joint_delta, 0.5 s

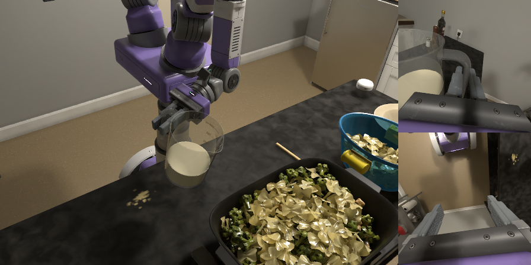R joints -38 37 6 57 -19 99 42, 425 64 475, 0 0 -100, 0 100 0, 94. L joints 64 15 -10 141 117 73 13, 324 477 259, 96 19 -20, 22 -96 16, 14. Torso joints 300. Camera 662 1085 773, -47 -64 -61, -82 58 3

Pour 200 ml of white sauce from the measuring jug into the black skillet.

R500499500502500499500500 L520417486451514447761486
